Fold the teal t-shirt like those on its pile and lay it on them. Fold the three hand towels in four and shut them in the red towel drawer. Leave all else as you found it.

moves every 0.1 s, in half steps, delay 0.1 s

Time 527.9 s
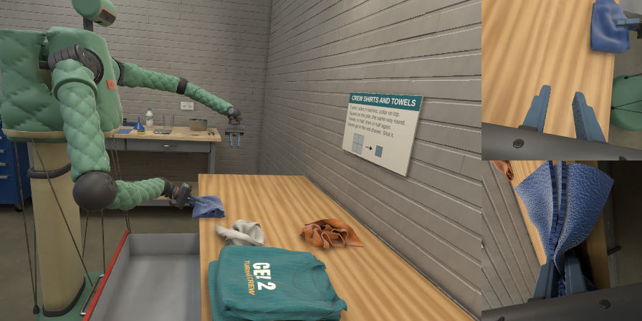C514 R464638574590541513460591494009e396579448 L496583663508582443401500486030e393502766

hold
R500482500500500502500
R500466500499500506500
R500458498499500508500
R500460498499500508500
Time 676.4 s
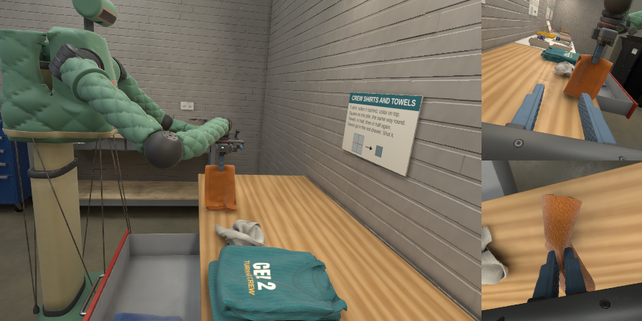C514 R482595580501600493482507598009e441547464 L500588671517507402402500482046e368566754

R492464465504486501500
R493466469504488501500
R495478479504492501500
hold
hold
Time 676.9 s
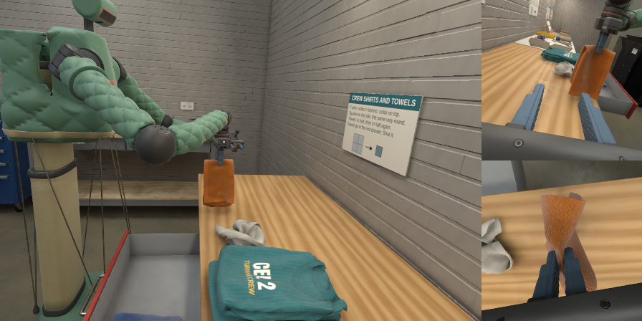C514 R481587572501600496473504596009e438542456 L500588671517507402402500482046e368566754

R498496500500498500500
R498496498
hold
hold
hold
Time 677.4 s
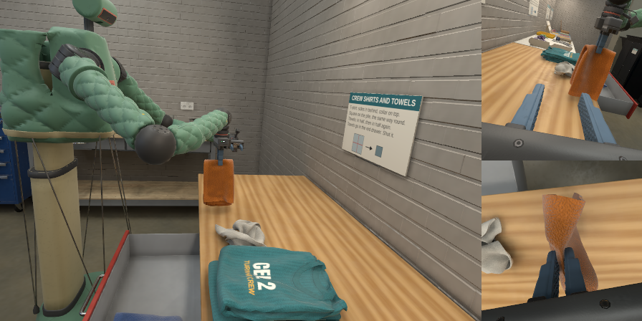C514 R481587572501600496472504596009e438542456 L500588671517507402402500482046e368566754

hold
hold
hold
hold
hold
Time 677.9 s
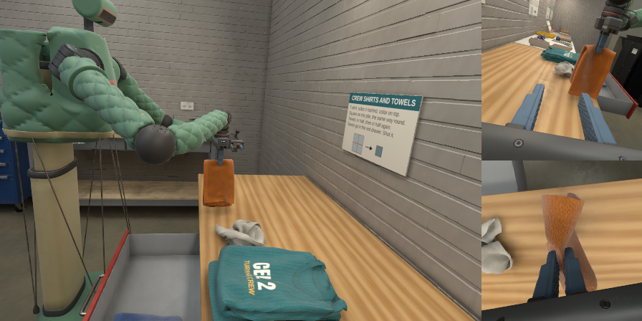C514 R481587572501600496472504596009e438542456 L500588671517507402402500482046e368566754

hold
hold
hold
hold
hold
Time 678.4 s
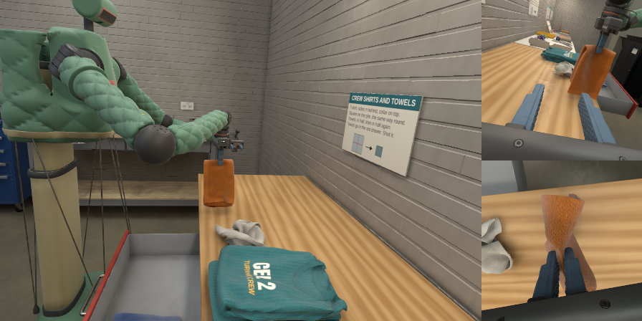C514 R481587572501600496472504596009e438542456 L500588671517507402402500482046e368566754

hold
hold
hold
hold
hold
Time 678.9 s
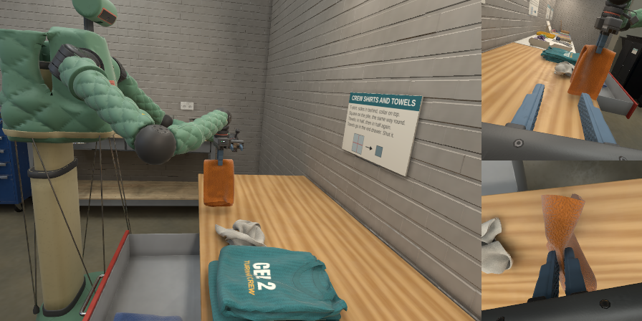C514 R481587572501600496472504596009e438542456 L500588671517507402402500482046e368566754

hold
hold
hold
hold
hold
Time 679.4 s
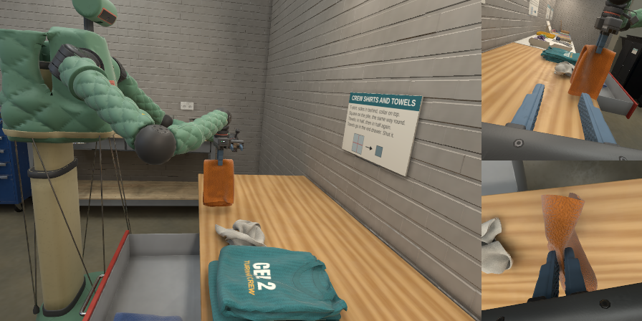C514 R481587572501600496472504596009e438542456 L500588671517507402402500482046e368566754

hold
hold
hold
hold
hold
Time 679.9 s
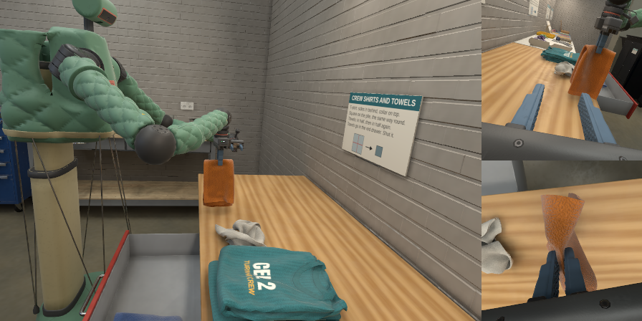C514 R481587572501600496472504596009e438542456 L500588671517507402402500482046e368566754

hold
hold
hold
hold
hold
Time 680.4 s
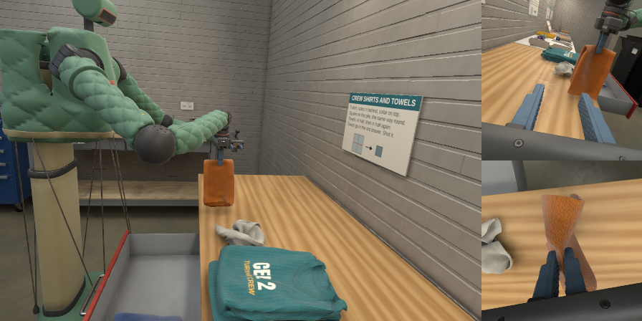C514 R481587572501600496472504596009e438542456 L500588671517507402402500482046e368566754

hold
hold
R476494488502486502500
R455490475502476502500
R445488462504472501500
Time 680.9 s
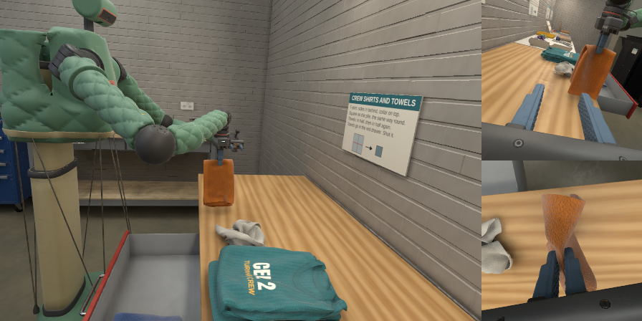C514 R480587572501600497469503595009e437542455 L500588671517507402402500482046e368566754

R447488460504472501500
R451492457502472502500
R454494455502472502500
R458494454502472502500
R462494451502472502500e467472457
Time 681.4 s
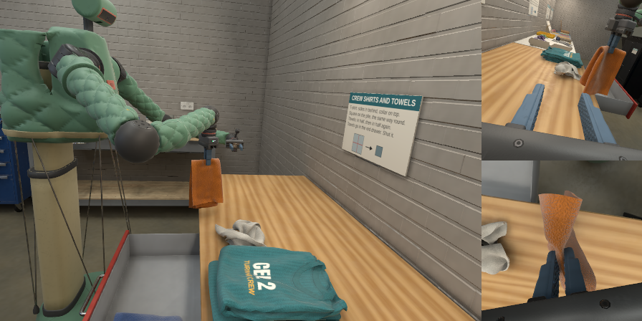C514 R467585562501600499448501585009e428538442 L500588671517507402402500482046e368566754

R463496445500470502500
R466496441500468502500
R467498432500468500500
R468498428500468500500
R472498424500468500500
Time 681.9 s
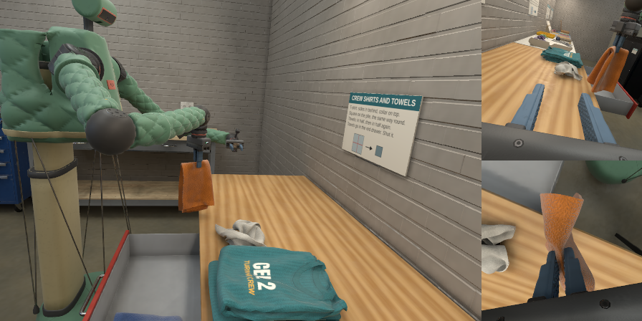C514 R458585547500600500427500569009e416529428 L500588671517507402402500482046e368566754

R477496423500468500500
R483496422500468500500
R487498421500466500500
R492500422500470502500
R494500422500472500500
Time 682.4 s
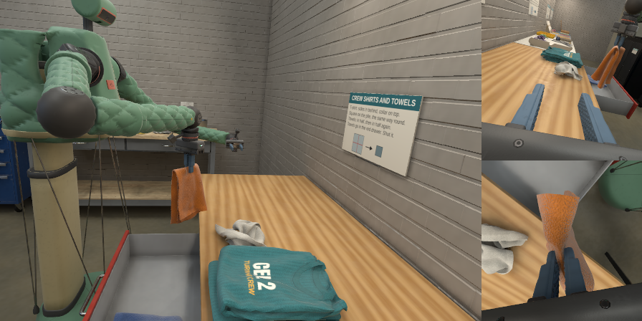C514 R453585527500600500411500545009e398517413 L500588671517507402402500482046e368566754

R498502421500472500500
R497506419500472500500
R499510419498472500500
R501512419498472500500
R504512424500472500500 L498498502
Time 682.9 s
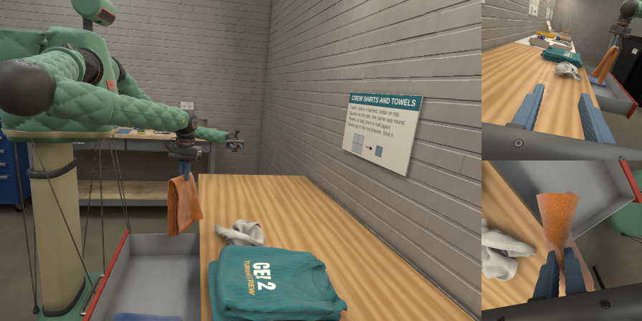C514 R453587506499600500403499523009e381505404 L500588671517507402402500482046e368566754

R505514428500474500500
R506518434500478498500
R508520438500482498500
R510524438500484500500
R512530437500486500500
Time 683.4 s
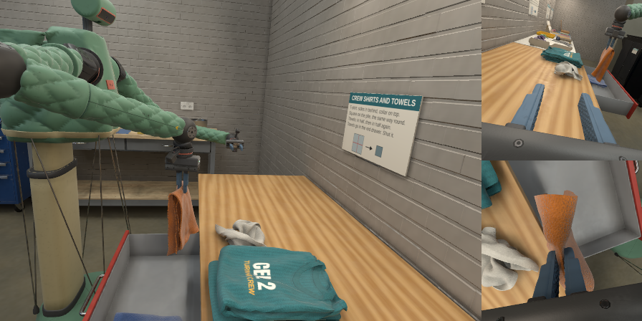C514 R455592487500600500400500502009e371497401 L500588671517507402402500482046e368566754

R513536443500486500500
R514536449500486498500
R512536460498486498500
R509538468498486500500
R507536479500490500500
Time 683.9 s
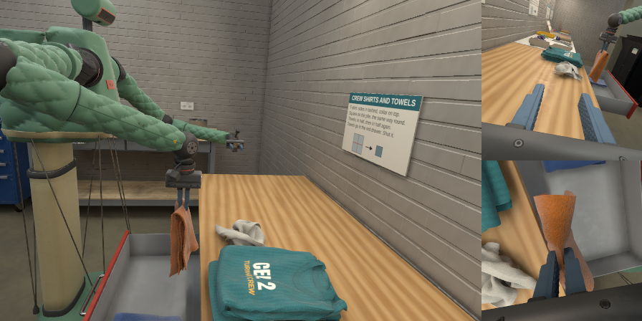C514 R459602472500600500400500491009e368495400 L500588671517507402402500482046e368566754

R506536487
R504538489
R505540491500496500500
R505540493
R505542495
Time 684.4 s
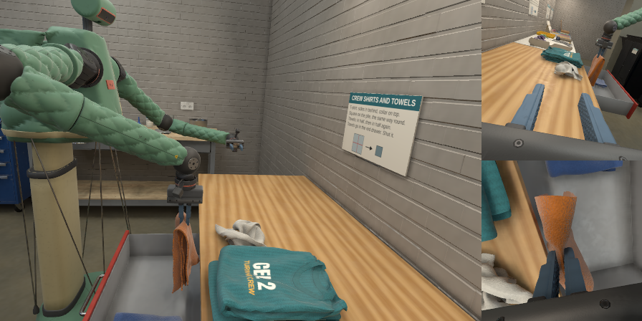C514 R461613468499600501401499486009e371499401 L500588671517507402402500482046e368566754

R504542497498498498500
R502540500
R500524500
hold
R498498502
